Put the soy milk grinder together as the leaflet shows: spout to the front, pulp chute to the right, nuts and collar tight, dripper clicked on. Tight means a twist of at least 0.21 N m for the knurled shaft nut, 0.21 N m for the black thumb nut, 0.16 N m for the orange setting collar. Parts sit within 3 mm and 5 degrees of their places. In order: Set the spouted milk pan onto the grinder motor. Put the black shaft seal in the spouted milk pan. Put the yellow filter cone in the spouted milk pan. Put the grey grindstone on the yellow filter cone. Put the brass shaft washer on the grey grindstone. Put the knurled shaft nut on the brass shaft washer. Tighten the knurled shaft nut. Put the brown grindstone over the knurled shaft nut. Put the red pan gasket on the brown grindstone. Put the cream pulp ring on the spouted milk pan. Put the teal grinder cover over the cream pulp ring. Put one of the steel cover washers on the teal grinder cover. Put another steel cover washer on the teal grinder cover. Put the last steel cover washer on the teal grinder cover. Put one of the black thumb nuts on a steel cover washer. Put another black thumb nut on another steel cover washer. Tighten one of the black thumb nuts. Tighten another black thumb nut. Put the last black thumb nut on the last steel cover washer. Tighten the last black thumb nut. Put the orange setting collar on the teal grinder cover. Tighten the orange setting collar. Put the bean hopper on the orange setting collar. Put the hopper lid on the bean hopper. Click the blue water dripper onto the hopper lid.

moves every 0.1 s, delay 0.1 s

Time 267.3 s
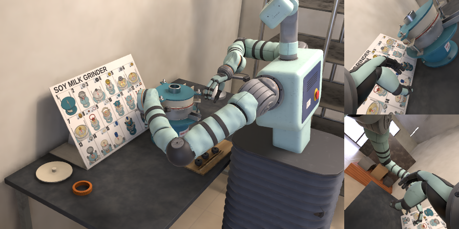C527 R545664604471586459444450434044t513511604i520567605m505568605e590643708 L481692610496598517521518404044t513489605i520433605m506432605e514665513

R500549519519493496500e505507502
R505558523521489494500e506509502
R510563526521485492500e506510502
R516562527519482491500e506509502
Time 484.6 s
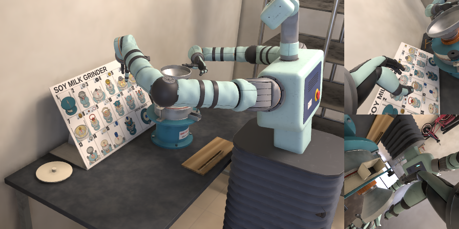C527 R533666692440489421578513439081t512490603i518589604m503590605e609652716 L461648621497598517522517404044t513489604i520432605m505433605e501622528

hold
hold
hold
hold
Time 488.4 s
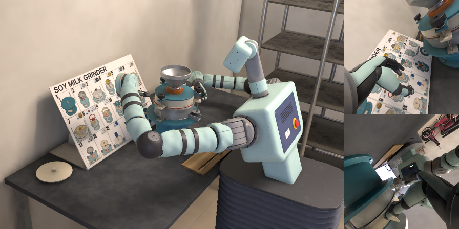C527 R535702695441489420579513440081t512490603i518589604m503590605e614699729 L461683621496598517522518404048t513496606i518423606m504448596e490668526

Lt500514498i495488498m501515467
hold
Li498497499
Lm500500498
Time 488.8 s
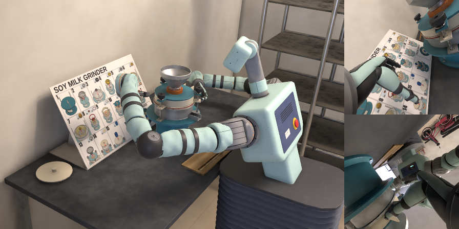C527 R535702695441489420579513440081t512490603i518589604m503590605e614699729 L461683621496598517522518404060t513510603i513411604m505463563e490668526

Lm500500499
L500499498t500494501i500502501
L497503491500494498500t500488501i500507501
L492508482499486496500t500485501i500511502
L485515472499481495500t500488500i500512501
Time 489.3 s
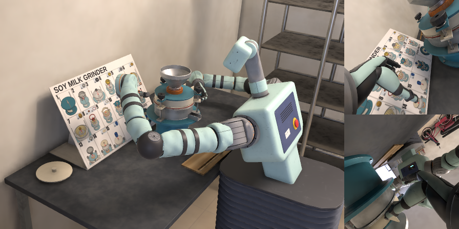C527 R535702695441489420579513440081t512490603i518589604m503590605e614699729 L459684618497599517529517406050t513502605i513416606m505463563e492667523

L477520464500478494500t500489500i500507499
L472523462501476493500t500493500
L469525464501476494500t500493500i500505499
L467526467501477494500i500510500
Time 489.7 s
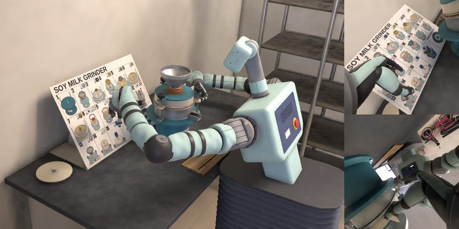C527 R535702695441489420579513440081t512490603i518589604m503590605e614699729 L449694603501599517560513421032t513490605i513427606m505463563e499665513

L464526469501477494500i500505500
L462525473502476495500t500498500i500504500
L461526476503476495500i500502500
L459526480504477495500t500494499i500508499m500500498
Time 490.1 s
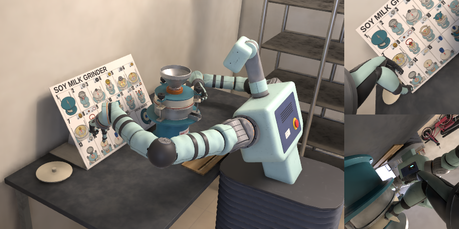C527 R535702695441489420579513440081t512490603i518589604m503590605e614699729 L433706590503598521585508448025t513486605i513434606m505463563e499668512

L457526483504477496500t500499500i500502500m500500499
L456525487504476496500
L455524491504476497500m500500501
L455524495505475498500
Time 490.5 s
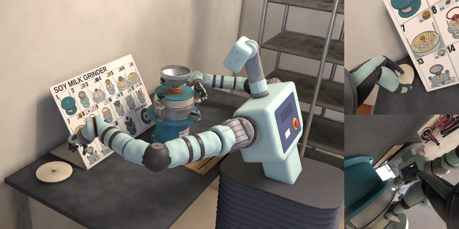C527 R535702695441489420579513440081t512490603i518589604m503590605e614699729 L413717583503596529598503481022t513484604i513437606m505463562e493677521

L456523499505476498500
L465517502505479499500
L476511504504482500500
L488504503502489501500
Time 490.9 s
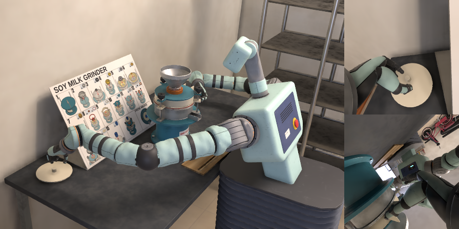C527 R535702695441489420579513440081t512490603i518589604m503590605e614699729 L396727581496593537599499515022t513485605i513436606m505463562e487684536

hold
hold
hold
hold
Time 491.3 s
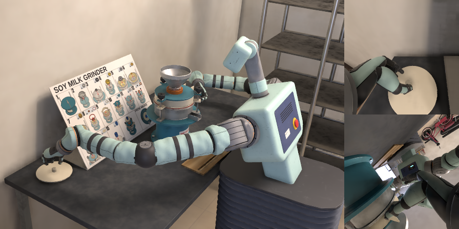C527 R535702695441489420579513440081t512490603i518589604m503590605e614699729 L393728582492593537598500521022t513485605i513436606m505463562e487685537

hold
L502498501
hold
hold
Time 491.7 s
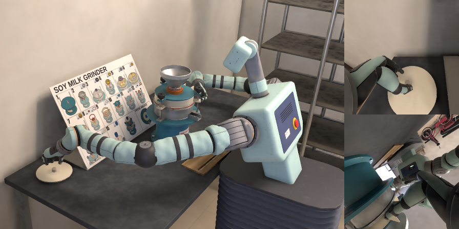C527 R535702695441489420579513440081t512490603i518589604m503590605e614699729 L393728582492593537598500521022t513485605i513436606m505463562e487685537

L502506501
L502513501
L501514500
L501510499
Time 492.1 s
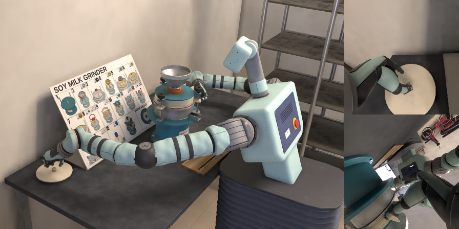C527 R535702695441489420579513440081t512490603i518589604m503590605e614699729 L393733583492593537598500521022t513485605i513436606m505463562e487687538

L502504499
hold
hold
Lt500497500i499503500
Lt500494500i499506500
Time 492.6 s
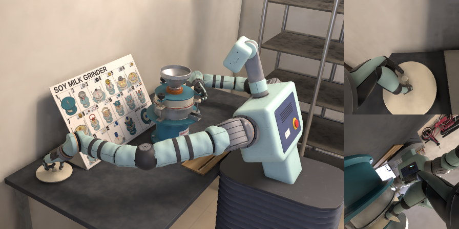C527 R535702695441489420579513440081t512490603i518589604m503590605e614699729 L393734582492593537598500521022t513485605i513436606m505463562e487688538

Li500506500
Lt500495500i500506500
Lt500495500i500507500
Lt500496500i500506500
